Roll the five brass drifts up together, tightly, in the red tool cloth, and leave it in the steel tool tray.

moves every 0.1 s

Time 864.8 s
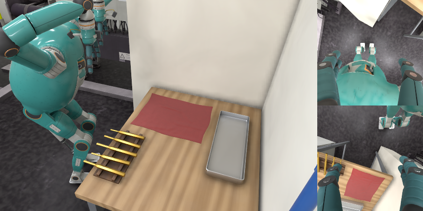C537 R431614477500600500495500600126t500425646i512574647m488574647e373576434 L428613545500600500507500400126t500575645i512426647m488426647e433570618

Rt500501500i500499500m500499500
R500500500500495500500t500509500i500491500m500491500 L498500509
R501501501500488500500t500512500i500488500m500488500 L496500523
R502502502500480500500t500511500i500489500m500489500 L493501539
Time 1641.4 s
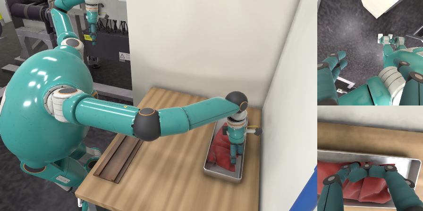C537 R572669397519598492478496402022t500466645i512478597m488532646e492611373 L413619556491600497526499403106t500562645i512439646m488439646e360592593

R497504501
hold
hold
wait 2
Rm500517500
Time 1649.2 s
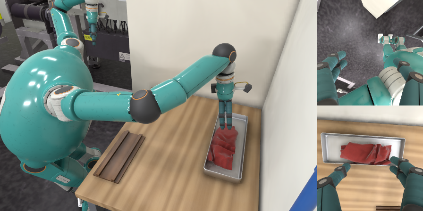C537 R561635413519598491475496403090t500446646i512553647m488553647e490598377 L413619556491600497526499403106t500562645i512439646m488439646e360591593

done
